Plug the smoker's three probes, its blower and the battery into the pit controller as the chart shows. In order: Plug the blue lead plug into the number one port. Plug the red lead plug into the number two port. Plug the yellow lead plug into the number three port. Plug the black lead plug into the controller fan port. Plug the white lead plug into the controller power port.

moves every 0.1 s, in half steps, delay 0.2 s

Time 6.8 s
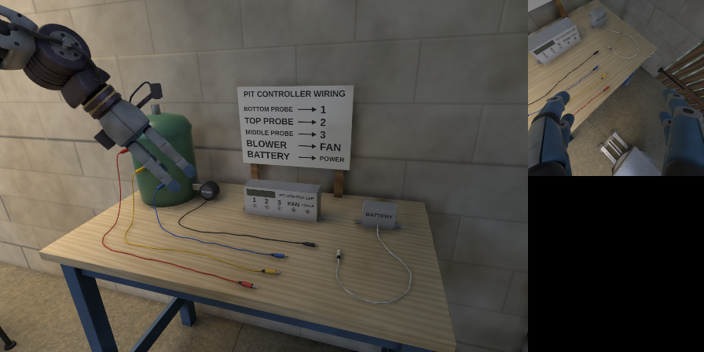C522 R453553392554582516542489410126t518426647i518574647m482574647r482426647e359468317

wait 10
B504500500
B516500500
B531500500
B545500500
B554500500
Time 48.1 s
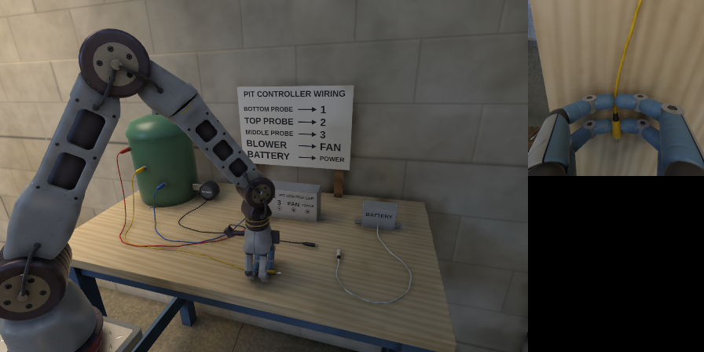C522 R490640422500600500524500597000t519492630i518507630m482513631r482487630e435504397

Rt500503498i500495497m500495498r500505498
Rt500509493i500485489m500485491r500515491
Rt500515488i500477481m500477484r500523484
Rt500516487i500475480m500476483r500524483
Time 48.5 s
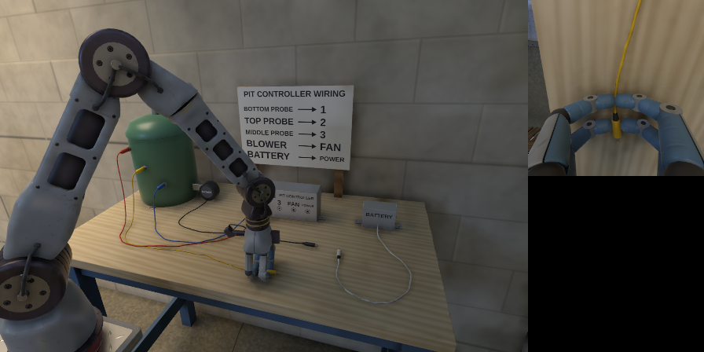C522 R490640421500600500524500597000t519492631i518507631m482513631r482487630e435504397

Rt500516488m500477484r500523484
Rm500478485r500522485
Ri500476482
hold
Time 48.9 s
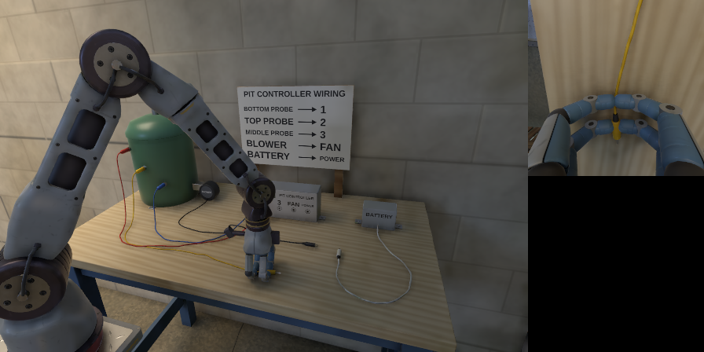C522 R489641421500600500524500597000t519493630i518506630m482510629r482489629e435504397

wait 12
Ri500476481
hold
R500500500
R500488503
R501470507500496497500
R502454519506478485500
R502450532511458471500
R501454540512448460500
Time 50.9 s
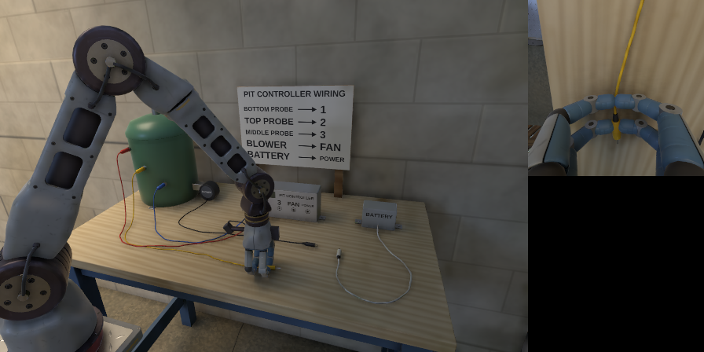C522 R490636423502600501521499598000t519493630i518506630m482510629r482489629e433503397

R501464547511444456500
R501474557507440459500
R504480568500436467500
R509488577492434481500
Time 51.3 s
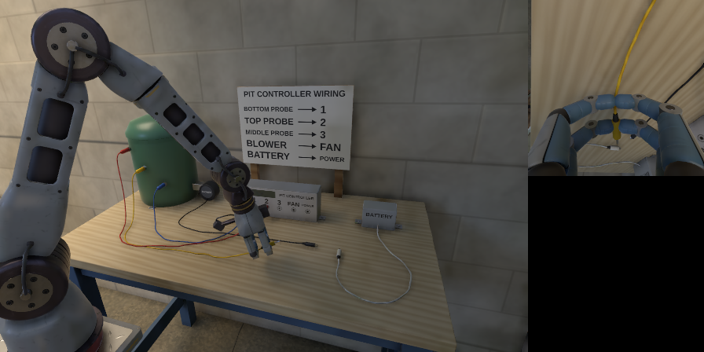C522 R491628432527595514480491598000t519493630i518506630m482510629r482489629e421496394

R513494581486436498500
R513502581482438519500
R516504579481442535500
R517510578483446546500
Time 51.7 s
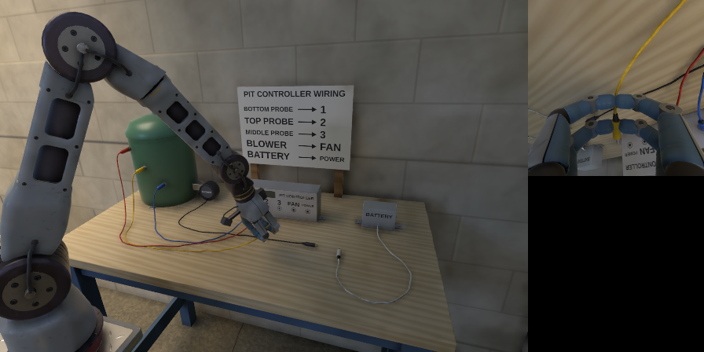C522 R493625449526594521437500578000t519493630i518506630m482510629r482489629e421497398

R519514576486450551500r500523485
R519522576490454546500
R519524574495460536500i500475480
R516522556499474521500
